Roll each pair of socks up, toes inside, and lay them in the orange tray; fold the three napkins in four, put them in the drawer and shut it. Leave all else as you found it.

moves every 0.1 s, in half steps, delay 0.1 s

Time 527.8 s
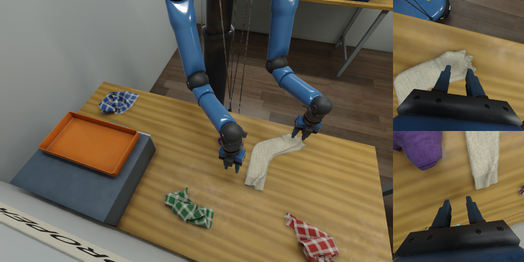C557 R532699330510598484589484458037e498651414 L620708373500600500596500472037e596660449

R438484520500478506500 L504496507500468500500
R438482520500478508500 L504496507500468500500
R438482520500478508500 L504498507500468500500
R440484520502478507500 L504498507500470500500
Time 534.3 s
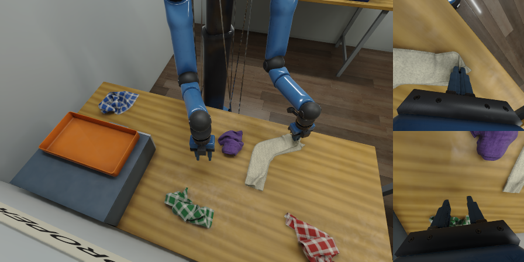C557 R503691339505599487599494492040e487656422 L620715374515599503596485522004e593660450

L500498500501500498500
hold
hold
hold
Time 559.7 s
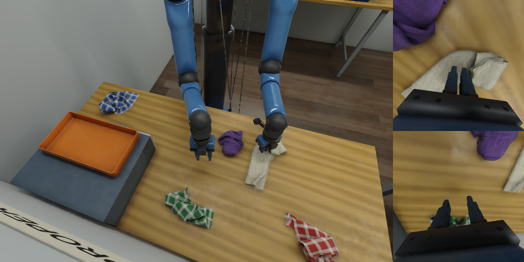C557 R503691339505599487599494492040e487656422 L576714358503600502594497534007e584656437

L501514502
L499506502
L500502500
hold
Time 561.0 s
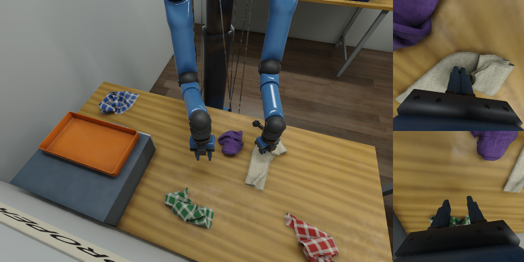C557 R503691339505599487599494492040e487656422 L576718358503600501594497535005e584656437

L505500504
L509500505500500500520
L511500505
L511500505500500500528
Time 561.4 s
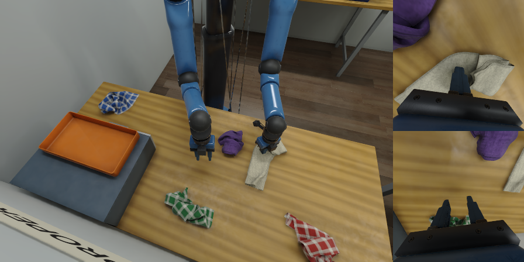C557 R503691339505599487599494492040e487656422 L577718359503600501594497535002e584656438

L510500503
L510500503500500500509
L510500503
L509500505500500500508
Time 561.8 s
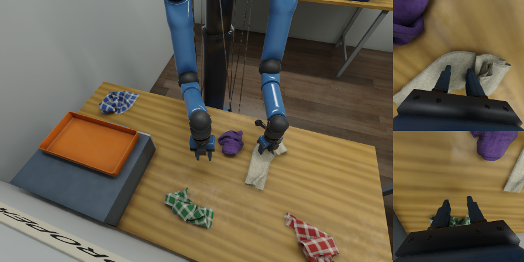C557 R503691339505599487599494492040e487656422 L579718360503600501594497535038e585656439

L509500505
L509500505500500500509
L510500503
L510500503500500500509
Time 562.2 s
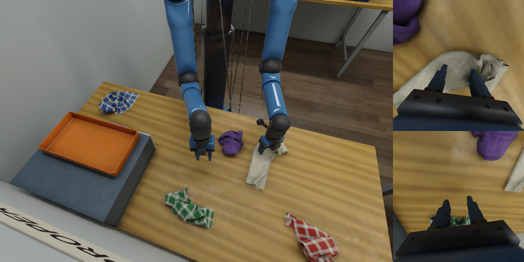C557 R503691339505599487599494492040e487656422 L581718360503600501594497535055e586657440

L510500503
L510500503500500500509
L509500505
L507502504
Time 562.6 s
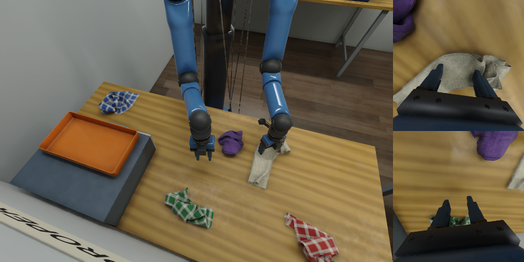C557 R503691339505599487599494492040e487656422 L583718361502600501594497535073e586657440

hold
L502500501
hold
hold
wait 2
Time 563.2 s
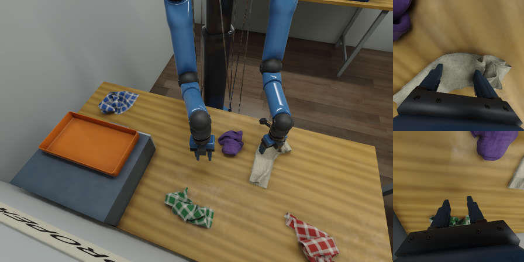C557 R503691339505599487599494492040e487656422 L584718361502600501594497535073e586657441

L500496500500504500500
L499492502500508500497
L498482501500510500500
L498472499499512502494
L500462500499514502500
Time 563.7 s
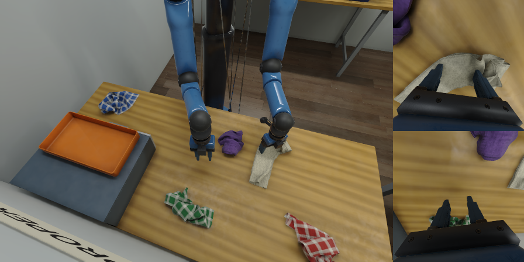C557 R503691339505599487599494492040e487656422 L584716362502600501595497530073e586657441

L506456502501510502500
L515456504501506502493
L525462507
L534474512
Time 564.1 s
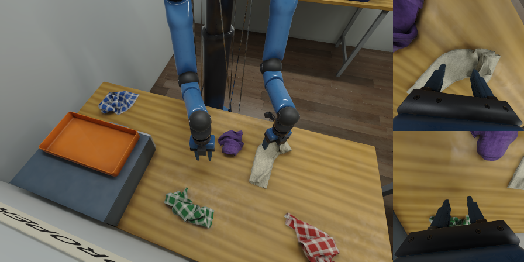C557 R503691339505599487599494492040e487656422 L585707362501600501597499523060e587657441

L542482514500500500496
L544486515
L538490511
L527494508
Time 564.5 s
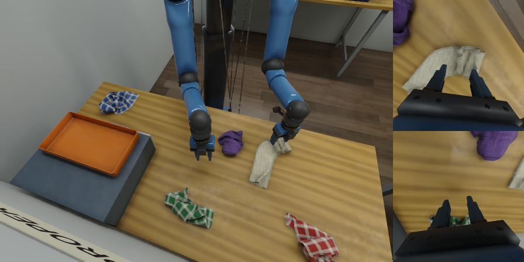C557 R503691339505599487599494492040e487656422 L594703365500600500598500522056e590658443

L517496505
hold
hold
hold
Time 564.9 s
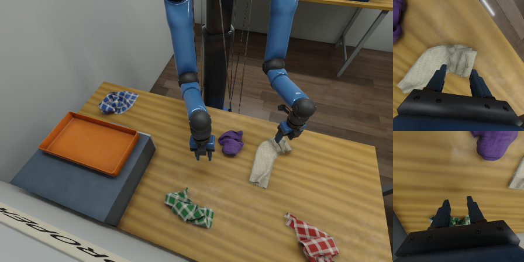C557 R503691339505599487599494492040e487656422 L598702366500600501598500522056e591658444

L506500502499500502500
L513502504499500504497
L525506507498498506500
L537510509498498508500
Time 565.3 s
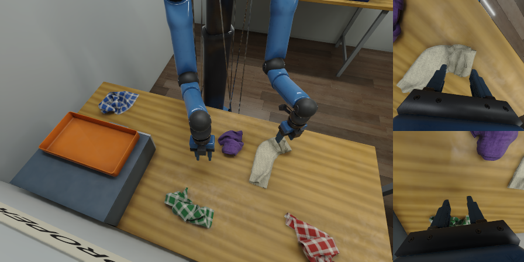C557 R503691339505599487599494492040e487656422 L599702366499600500598501522056e591658444

L547512511497500510500
L549516512497500512500
L543522510497500512500
L532528505497500510500
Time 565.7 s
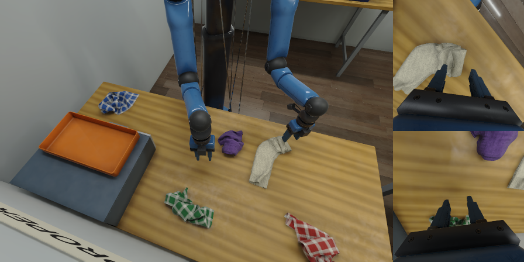C557 R503691339505599487599494492040e487656422 L609705368491600498597509523053e595659446

L515530500498500508500
L497528497498500506500
L485518496
L476510497
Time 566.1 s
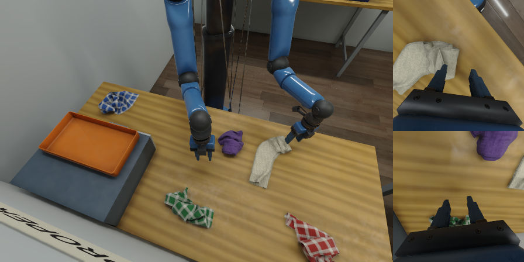C557 R503691339505599487599494492040e487656422 L612711369485599497596515523053e596659447

L476506497
L477506500
L485508502
L493510502
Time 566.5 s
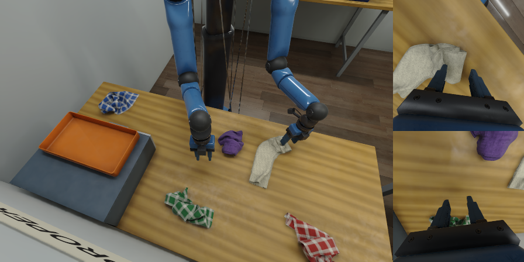C557 R503691339505599487599494492040e487656422 L607713368485599497596515522053e595659447

L499510504
L501510504
L501508504
L499504502
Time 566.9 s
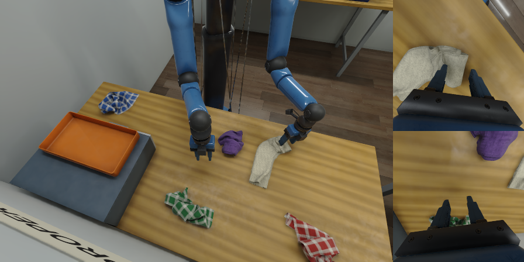C557 R503691339505599487599494492040e487656422 L607716369485599497596515523053e595659448

hold
hold
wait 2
L500502500
L500506500
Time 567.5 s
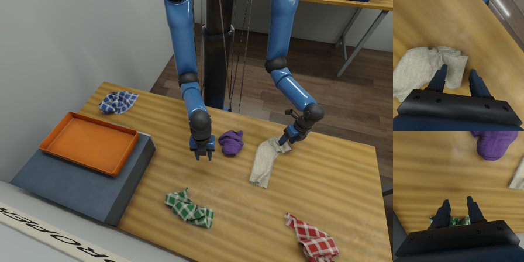C557 R503691339505599487599494492040e487656422 L607716369485599497596516523053e595660448

L500508500
L500506500
hold
L499504502
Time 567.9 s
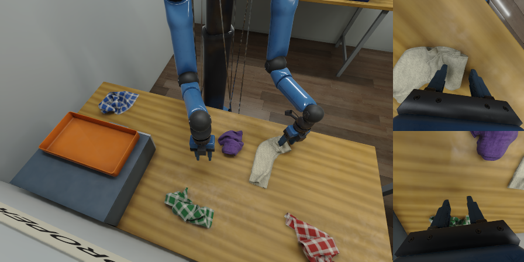C557 R503691339505599487599494492040e487656422 L607718369485599497596516523053e595659448

L499504502500500500494
L498502501
L494502498
L494502498500500500494
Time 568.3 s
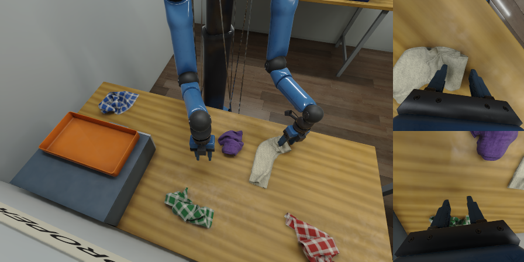C557 R503691339505599487599494492040e487656422 L606718369485599496596516523049e595660448

L494502498500500500494
L494502500500500500493
L494502500
L494502498500500500494
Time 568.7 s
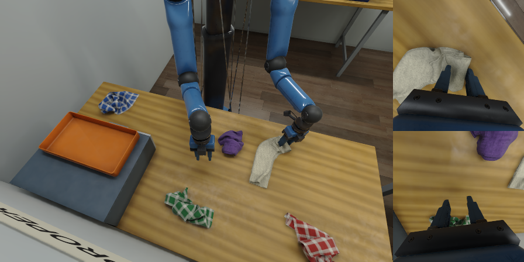C557 R503691339505599487599494492040e487656422 L605718369484599496596516522036e594660448

L494504498
L496506501501500498494
L494506500
L494506500500500500495
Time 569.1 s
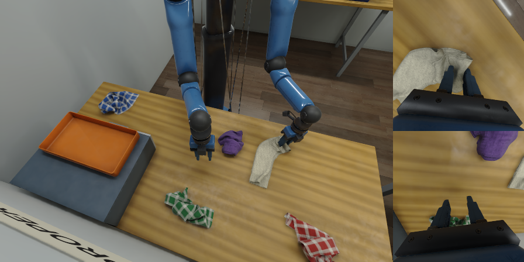C557 R503691339505599487599494492040e487656422 L604718368484599496596516522025e594660448

L494506498
L496506499501500498494
L494506500
L494506500500500500495
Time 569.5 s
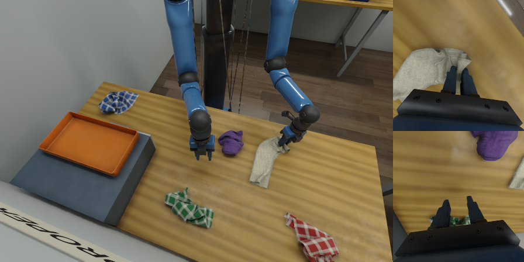C557 R503691339505599487599494492040e487656422 L602718368484599496596516522015e594660448

L494506500
L498506501502498499497
hold
L499506502500500500497
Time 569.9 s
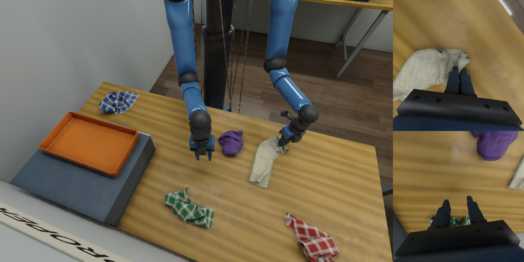C557 R503691339505599487599494492040e487656422 L601718368485599496596516523008e593660448

hold
hold
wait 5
L500500500501500498500
L498496499504498495500
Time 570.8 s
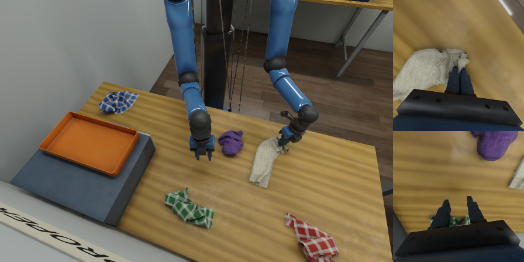C557 R503691339505599487599494492040e487656422 L601718368484599496596516523007e593660448

L494492500505494489500
L492484498506492485500
L488478497505490483500
L485476496506488481500
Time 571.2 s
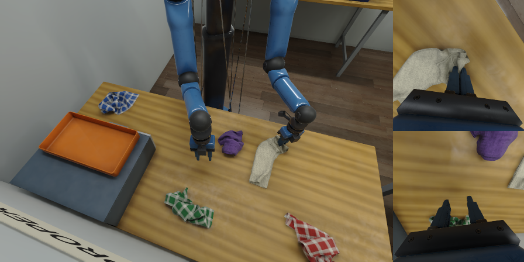C557 R503691339505599487599494492040e487656422 L600716368491600498596509526007e592659447

L483478495508486479500
L481480494508484479500
L479484494507484481500
L477488491507484481500
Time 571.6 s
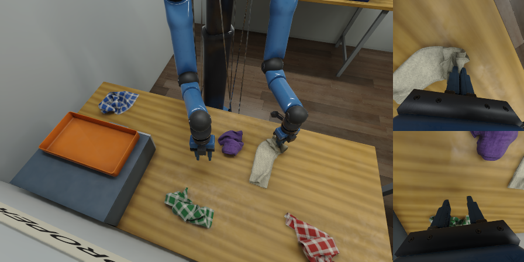C557 R503691339505599487599494492040e487656422 L597711366506600504593493536007e589658444

L477492491509482482500
L478496490509482482500
L478502490509482484500
L479506488508480486500
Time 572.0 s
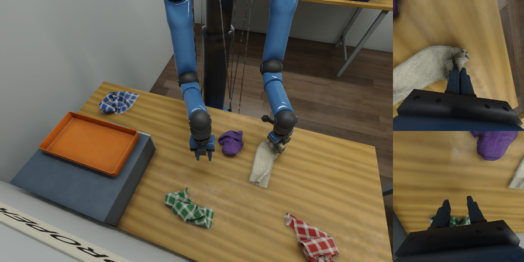C557 R503691339505599487599494492040e487656422 L592709364519597512585478547007e586656437

L479508488510480486500
L481510488510482486500
L482514489508486488500
L486514490507488491500
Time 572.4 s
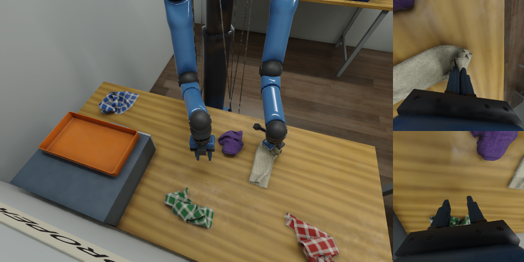C557 R503691339505599487599494492040e487656422 L587711362527594522575465556007e582651428

L491510493504492495500
L495506494501496496500
L499504498501498498500
hold
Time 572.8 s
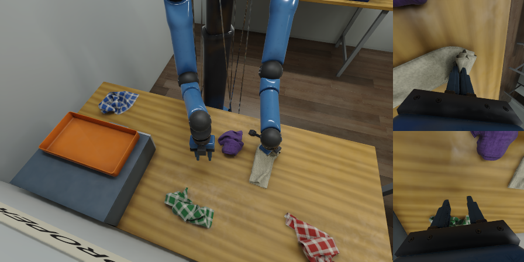C557 R503691339505599487599494492040e487656422 L585714360531591527569459560007e580647422

L499500502
hold
hold
hold
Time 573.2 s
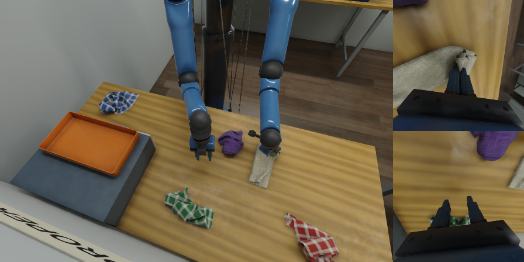C557 R503691339505599487599494492040e487656422 L585714360531591527569459560007e580647422

hold
hold
L500500500
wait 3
L499500498499500502504
L495498496
L493498496498500501514
L493498494497500503500
L493498494496500505512
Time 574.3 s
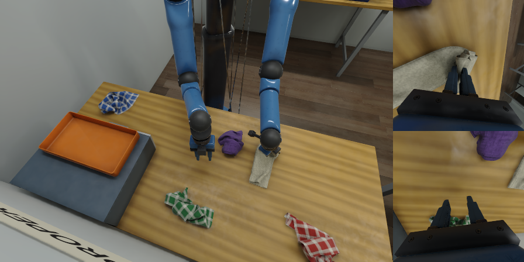C557 R503691339505599487599494492040e487656422 L584714359530592526569460560019e579647421

L492496491494500505500
L490498493494500505510
L488498490494500505500
L488500490494500507510
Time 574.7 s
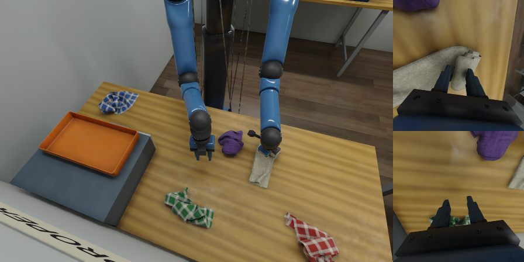C557 R503691339505599487599494492040e487656422 L582713357526594523571465561041e580647422

L488500490494500507500
L488500490494500507509
L488498490494500507500
L488498490494500507505
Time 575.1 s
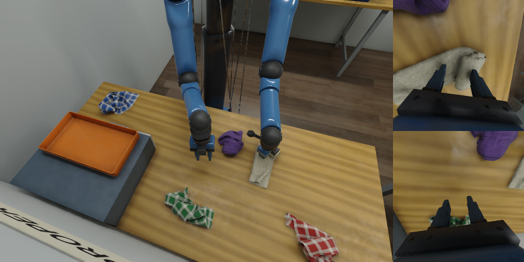C557 R503691339505599487599494492040e487656422 L579713355522596519572471563060e580648422

L490496491496500507500
L490492491496500507500
L490488491494500507500
L493484494494500507500
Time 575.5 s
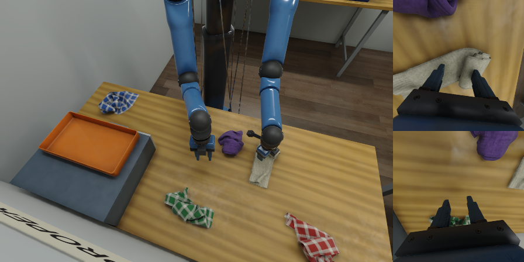C557 R503691339505599487599494492040e487656422 L577712353517597515574477564065e580648423

L496478499493500509500
L499472502491500510496
L503468503491500510500
L507468506491500510495
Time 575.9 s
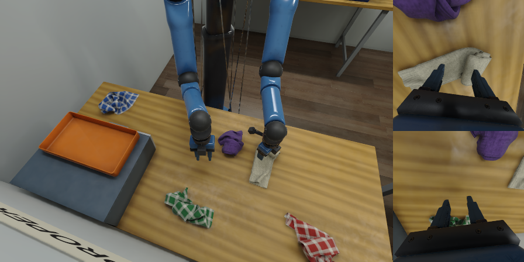C557 R503691339505599487599494492040e487656422 L576708352511599510575485565065e581650426

L507476506494500507500
L503486503497500503500
L500492500499500502500
hold
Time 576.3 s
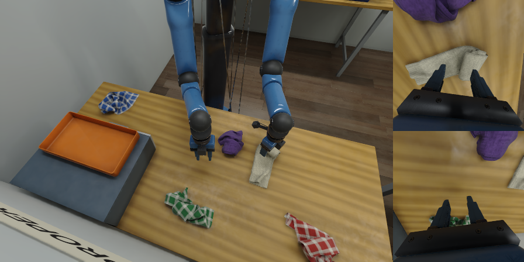C557 R503691339505599487599494492040e487656422 L577703353506600505575493565060e583652429

L500500500
hold
hold
hold
L505500506497502503500
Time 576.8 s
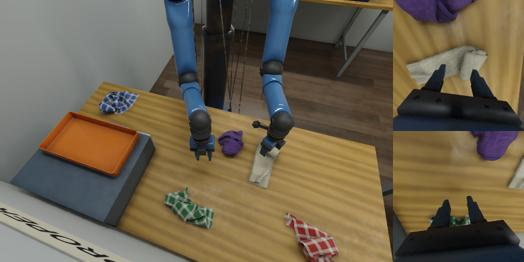C557 R503691339505599487599494492040e487656422 L577702353505600505575493565060e583652429

L509500511496504505496
L518502518493508510500
L524504526490512514494
L532506534487516517500
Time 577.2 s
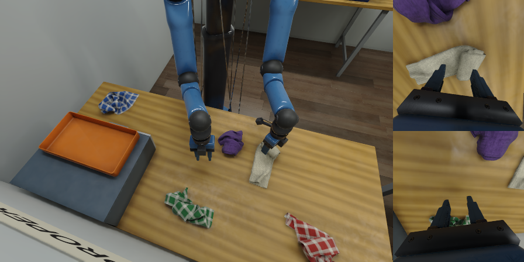C557 R503691339505599487599494492040e487656422 L580703356499600500579500562060e585654433

L536506535486518521500
L532508532488516519496
L524512526489512516500
L516520517493508510500
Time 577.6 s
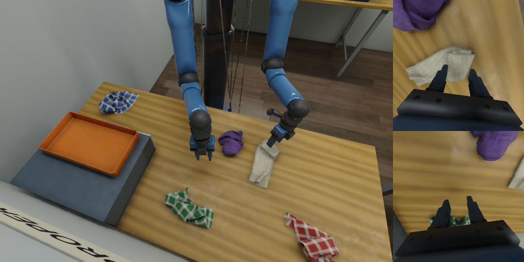C557 R503691339505599487599494492040e487656422 L587704363485598491584517551050e590659446

L510526509496504507500
L505530506496502505500
L503532503497500503500
L502528501497500503500
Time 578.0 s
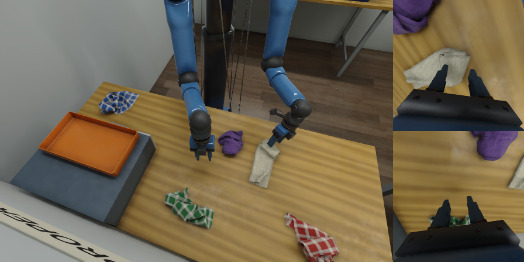C557 R503691339505599487599494492040e487656422 L589710365479597488585524548050e591660451

L502524501499500504500
L501518502
L500510500
hold
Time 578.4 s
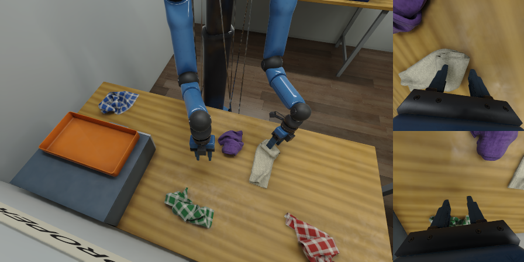C557 R503691339505599487599494492040e487656422 L589715365477597488584526548050e591661452

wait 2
L501502502
L502508501
L500508500
L500506500
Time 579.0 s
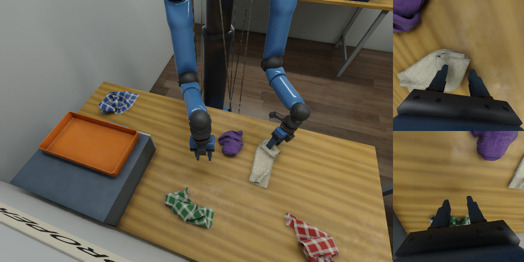C557 R503691339505599487599494492040e487656422 L589716365477597488584526548050e591661452

hold
hold
L498502499500500500495
hold
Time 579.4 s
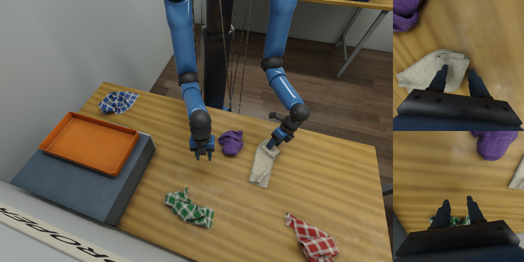C557 R503691339505599487599494492040e487656422 L589717365477597487584526548050e591661452

L496502499500500500494
L494502498
L495502496
L497502497500500500494
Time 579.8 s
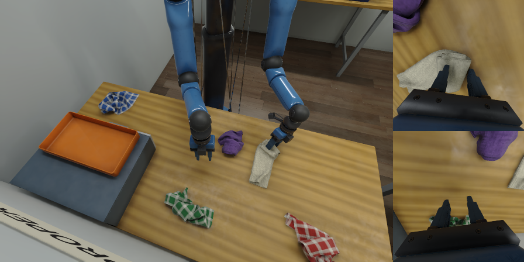C557 R503691339505599487599494492040e487656422 L588717365477596487584526548044e591661452

L494502498
L494502498501500498494
hold
L496502499500500500494
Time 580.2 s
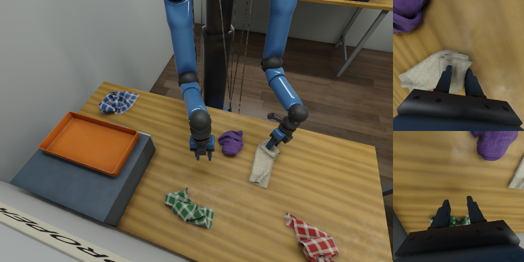C557 R503691339505599487599494492040e487656422 L587717364477596487584526547033e591660451

L496504499
L496504499502500501495
L495504496
L497504497501500498495
